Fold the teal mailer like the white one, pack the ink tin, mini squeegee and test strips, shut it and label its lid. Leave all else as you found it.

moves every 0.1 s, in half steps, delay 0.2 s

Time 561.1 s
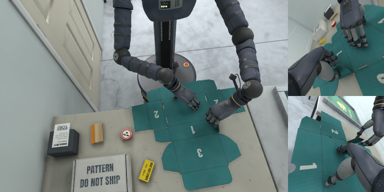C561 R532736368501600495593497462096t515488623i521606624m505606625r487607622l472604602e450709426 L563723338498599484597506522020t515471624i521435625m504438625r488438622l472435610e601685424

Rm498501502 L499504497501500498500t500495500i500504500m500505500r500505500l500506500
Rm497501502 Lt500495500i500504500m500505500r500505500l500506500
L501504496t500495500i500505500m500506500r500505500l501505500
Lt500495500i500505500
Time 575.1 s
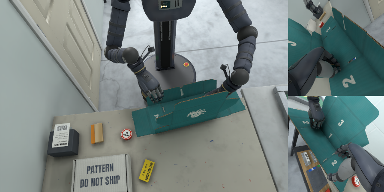C561 R495712370508599490559487421068t515505625i521588625m504588625r488589622l473591609e436717440 L561735359503599484597501525000t516461625i520448624m504449626r487449621l472451609e614699440

R531514504507532505500
R531518504505532503500
R524532507505528503500
R519548508503520502500
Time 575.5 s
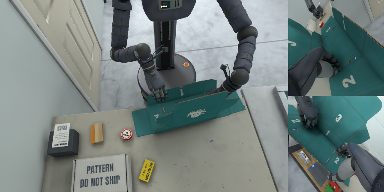C561 R501715372504600492538491408068t515505625i521588625m504588625r488589622l473591609e444719440 L561735359503599484597501525000t516461625i520448624m504449626r487449621l472451609e614699440

R508562506502510501500
R502568504
R499568504
R498564506 L506528499
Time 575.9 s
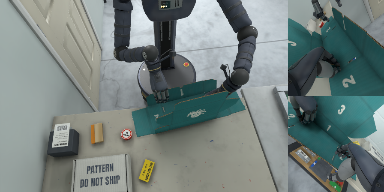C561 R503724374502600493529493405068t515505625i521588625m504588625r488589622l473591609e446723444 L561735359503599484597501525000t516461625i520448624m504449626r487449621l472451609e614699440

R498544511 L506516495504492498500
R497520515 L507504490503488499500
R501504520500504500500 L507500490
R506500523502508501500 L505502496500502500500
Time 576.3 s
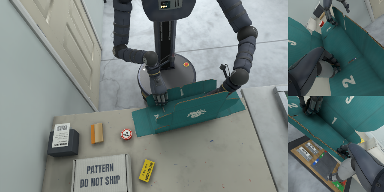C561 R502735377502600493530493405068t515505625i521589625m504589625r488589622l473591609e443726453 L561735359504599485596500528000t516461625i520447625m504449626r487449621l472451609e615699440

R508500527502510501500 L504502501501508498500
R508502527500510500500i500498500 L502504501500510500500
R507502524500512500500i500497500 L500504500500510500500
R507502524500512500500m500498500 L501504503500508500500
